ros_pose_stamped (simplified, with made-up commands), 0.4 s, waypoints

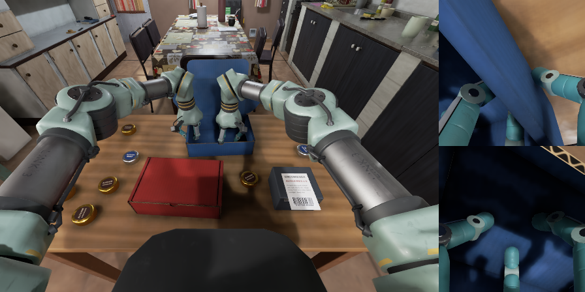R 641 -34 18, 0 0 -100, -1 100 0, 46, tips 0 -31 147, 27 18 146, -26 15 147. L 653 100 24, 4 -9 -100, -5 99 -9, 12, tips 0 31 144, 4 3 145, -5 3 145. Base. Head 0 45. Camera 106 0 518, 71 0 -71, 0 -100 0
right_pose: {position: {x: 0.6414, y: -0.0344, z: 0.0176}, orientation: {x: -0.007, y: 1.000, z: 0.002, w: 0.001}}
right_gripper: {position: 0.0462}
right_thumb: {thumb_x: 0.0000, thumb_y: -0.0308, thumb_z: 0.1466}
right_index: {index_x: 0.0269, index_y: 0.0181, index_z: 0.1465}
right_middle: {middle_x: -0.0262, middle_y: 0.0149, middle_z: 0.1466}
left_pose: {position: {x: 0.6530, y: 0.0997, z: 0.0242}, orientation: {x: -0.027, y: 0.998, z: -0.045, w: 0.018}}
left_gripper: {position: 0.0121}
left_thumb: {thumb_x: 0.0000, thumb_y: 0.0312, thumb_z: 0.1439}
left_index: {index_x: 0.0045, index_y: 0.0031, index_z: 0.1452}
left_middle: {middle_x: -0.0047, middle_y: 0.0031, middle_z: 0.1445}
base: {forward: 0.0000, left: 0.0000, turn_left: 0.000}
head: {pan: 0.001, tilt: 0.785}

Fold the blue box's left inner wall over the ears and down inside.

right_pose: {position: {x: 0.6412, y: -0.0361, z: 0.0096}, orientation: {x: -0.008, y: 1.000, z: -0.002, w: 0.001}}
right_gripper: {position: 0.0496}
right_thumb: {thumb_x: 0.0000, thumb_y: -0.0325, thumb_z: 0.1470}
right_index: {index_x: 0.0304, index_y: 0.0155, index_z: 0.1488}
right_middle: {middle_x: -0.0271, middle_y: 0.0149, middle_z: 0.1471}
left_pose: {position: {x: 0.6544, y: 0.1092, z: 0.0208}, orientation: {x: -0.028, y: 0.996, z: -0.081, w: 0.013}}
left_gripper: {position: 0.0393}
left_thumb: {thumb_x: 0.0000, thumb_y: 0.0115, thumb_z: 0.1369}
left_index: {index_x: -0.0316, index_y: 0.0179, index_z: 0.1143}
left_middle: {middle_x: 0.0312, middle_y: 0.0178, middle_z: 0.1151}
base: {forward: 0.0000, left: -0.0001, turn_left: 0.000}
